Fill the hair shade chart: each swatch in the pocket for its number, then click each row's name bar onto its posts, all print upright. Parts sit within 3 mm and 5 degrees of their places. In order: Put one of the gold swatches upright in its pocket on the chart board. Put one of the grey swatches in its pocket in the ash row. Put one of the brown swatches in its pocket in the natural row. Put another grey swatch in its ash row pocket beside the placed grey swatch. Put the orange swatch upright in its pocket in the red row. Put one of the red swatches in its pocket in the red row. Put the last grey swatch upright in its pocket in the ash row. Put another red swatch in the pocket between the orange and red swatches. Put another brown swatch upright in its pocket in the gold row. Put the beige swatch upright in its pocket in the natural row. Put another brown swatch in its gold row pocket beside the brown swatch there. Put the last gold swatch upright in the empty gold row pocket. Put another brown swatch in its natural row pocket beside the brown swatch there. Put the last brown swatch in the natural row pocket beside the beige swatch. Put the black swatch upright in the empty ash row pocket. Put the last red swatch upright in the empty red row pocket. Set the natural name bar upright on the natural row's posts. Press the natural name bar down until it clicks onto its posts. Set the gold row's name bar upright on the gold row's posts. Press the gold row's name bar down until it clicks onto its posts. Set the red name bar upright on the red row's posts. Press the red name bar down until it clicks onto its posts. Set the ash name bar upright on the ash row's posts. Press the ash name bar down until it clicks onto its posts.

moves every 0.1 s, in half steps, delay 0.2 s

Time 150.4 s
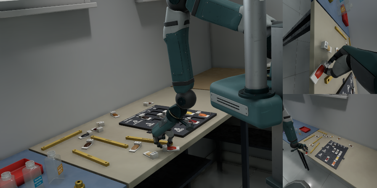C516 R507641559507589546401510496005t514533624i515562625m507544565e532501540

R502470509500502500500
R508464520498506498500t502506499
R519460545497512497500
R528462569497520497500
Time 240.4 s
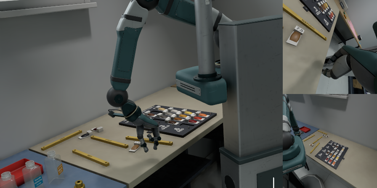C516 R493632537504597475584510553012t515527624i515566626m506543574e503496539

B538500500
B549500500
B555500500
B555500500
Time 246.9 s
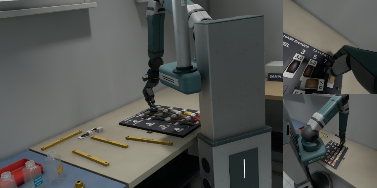C516 R498634677514596477447527580000t515536624i516557625m507543574e522491650

Rt500492501i499508501
Rt500495500
Ri500502500
hold
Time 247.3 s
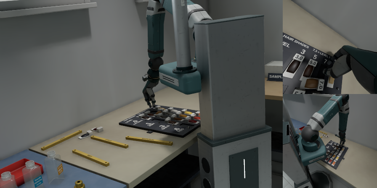C516 R498634677514596477447527580011t515528625i515565626m507544574e522491650

R500498500
R500492500
R500486500
R500476500
R500472500
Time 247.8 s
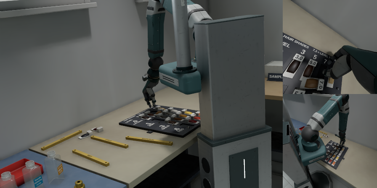C516 R498633677514596477447527580012t515527624i515566625m507544574e522489649

R500480500
hold
hold
hold
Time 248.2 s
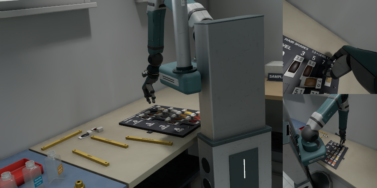C516 R498629677514596477447527580012t515527624i515566625m507544574e524486647

R507492497501510504500t500498500i500502500
R513486495504520511500
R519488490504532517500t500499500
R526492485505542524500
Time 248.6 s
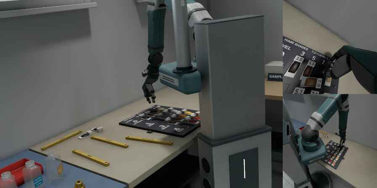C516 R499627676509597477452524584014t515526624i515567625m507544574e525484646

R530496482506548530500
R533502481505552534500
R533508479504554538500
R533512479504552538500
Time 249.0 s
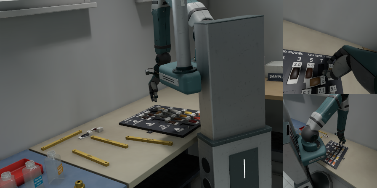C516 R504626673480597483481513597014t515526624i515568625m507544574e527485648

R531516480505546536500
R526520483503538533500
R519524488503528525500
R512524492501516516500
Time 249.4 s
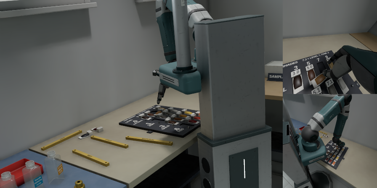C516 R509629669451587498513510599014t515526624i515568625m507544574e526496656

R505518495500508508500
R502508498
hold
hold
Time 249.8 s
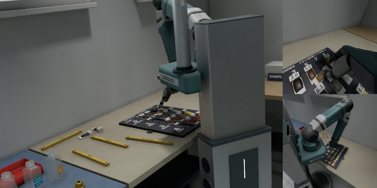C516 R510633668444583502520511597014t515526624i515568625m507544574e525503660

R502514500
R502528500502502502500t500505500i500495500
R500526500
R500518498t500505500i500495500
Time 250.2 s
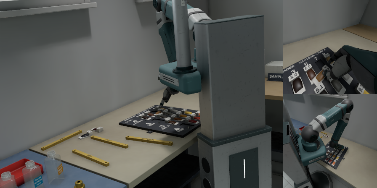C516 R511636668444583503520510597013t515527624i515567626m507544574e524507662

R500510500t500504500i500494500
Rt500500499i500498500
Rt500504499i500495498m500500499
Rt500506498i501494497m500500497
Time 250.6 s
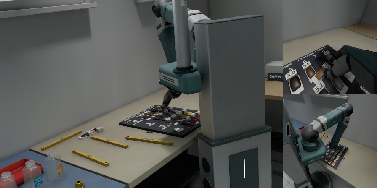C516 R511638668443582503521510597008t515530625i515562626m507544574e523510663

Rt500508498i501494498
R500500498m500500497
Rm500500497
R500490500t500506499m500500497
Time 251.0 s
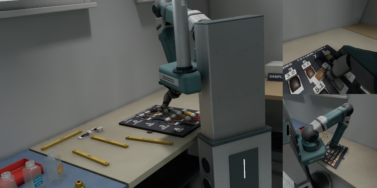C516 R511638668443582503521510597007t515531624i515562625m507544572e523511663

R502480502
R509472508500504500500m500500497
R518468520500508500500
R536470543500516500500
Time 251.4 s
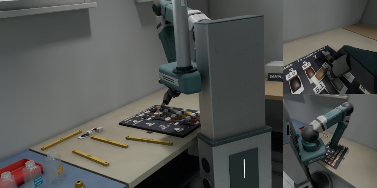C516 R511634669443582504522510597007t515531624i515562625m507544568e525506662

R554478565500522500500m500500497
R567490578500528500500
R578502584500530500500
R584516586500528500500
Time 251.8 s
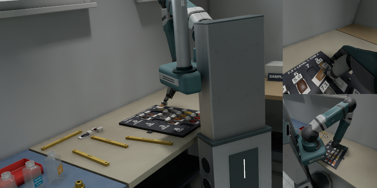C516 R520630679444582511534510593006t515531624i515562625m507544565e538499663

R583528581500526498500
R567542561500520498500
R545548536500512500500
R523538517500506500500
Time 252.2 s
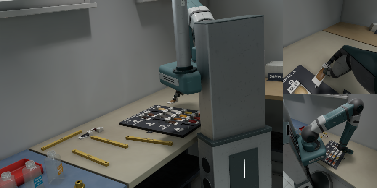C516 R538636698448582523553511584006t515531624i515562625m507544564e551503669

R509522506
hold
R504502499
hold
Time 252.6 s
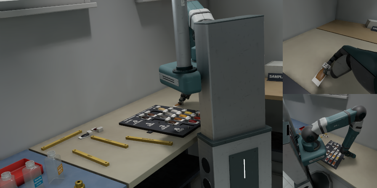C516 R541641701449582524556511582006t515531624i516561625m507544564e553509671

R500502500500500500500
R500502500498498498500
R500500502495492493500
R497500503491484486500
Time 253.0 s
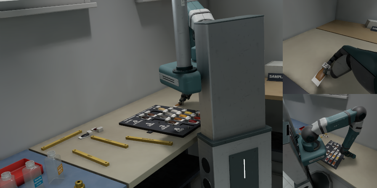C516 R541641701449582524556510582006t515531624i516561625m507544564e553509671

R495500503488476479500
R495500503487470475500
R495500505487466473500
R495500505489464473500
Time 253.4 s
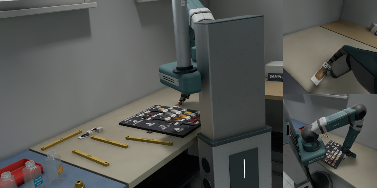C516 R541641701457590512545510589006t515531624i516561625m507544564e553504669

R495500503491462474500
R495500503493460474500
R493502503495460474500
R493502503497460477500
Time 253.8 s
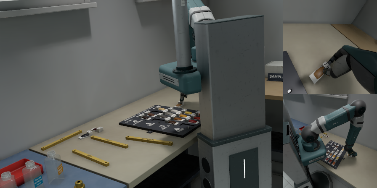C516 R541641701478597494518510598007t516531624i515561625m507544564e552500667

R494502501499460477500
R494502499501460478500
R494502499503460478500
R494502499505460478500
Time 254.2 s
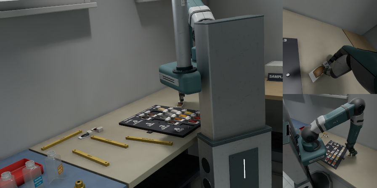C516 R540641701498599489489510599007t517531624i515561625m507544564e550499666

R494502499507460479500
R494504499507460479500
R495504497509460479500
R495504497511462480500
